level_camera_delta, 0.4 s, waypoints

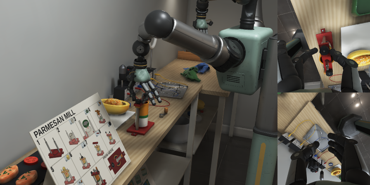R 393 377 2285, -1 100 0, 56 0 -83, 24, tips 0 -22 144, 23 20 146, 0 20 146, -23 19 146. L 25 531 1575, 1 100 0, -80 1 59, 32, tips 0 26 145, 23 -98 133, 0 -24 146, -23 -99 132. Base. Camera 697, 1 30 95, 100 -5 0

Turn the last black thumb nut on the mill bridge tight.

R500500500500499500501t500500500i500499500m500500500r500499500 L500500500500392501501t500500500i500496497m500500500r500497497 B500500500
